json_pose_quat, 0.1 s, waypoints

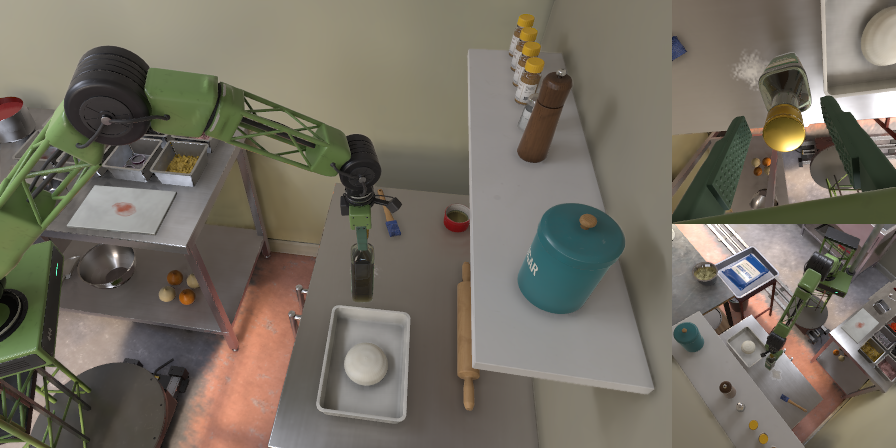R 991 -136 268, 5 -1 -100, -33 -94 -1, 65. Camera 743 -812 1141, 17 63 -75, 95 -30 -4
{"arm": {"position": [0.991, -0.136, 0.268], "rotation": [0.000, -0.986, 0.168, -0.026], "gripper": 0.065}}

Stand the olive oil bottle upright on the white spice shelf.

{"arm": {"position": [0.994, -0.137, 0.256], "rotation": [0.001, -0.982, 0.137, -0.130]}}
